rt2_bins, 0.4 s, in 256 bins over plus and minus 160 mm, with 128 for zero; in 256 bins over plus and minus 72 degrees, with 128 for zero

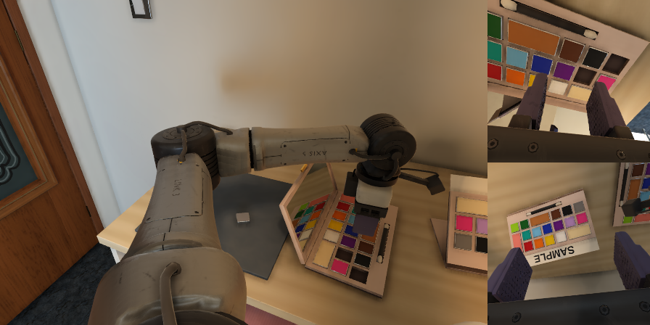R 515 -52 1088, 0 0 -100, 0 100 0, 94. L 503 156 871, 0 1 -100, -100 -7 0, 47. Base. Camera 11 182 1290, 76 36 -54, 41 -91 -3

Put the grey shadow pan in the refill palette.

0 128 128 128 128 128 128 0 125 172 186 128 128 149 128 128 128 128
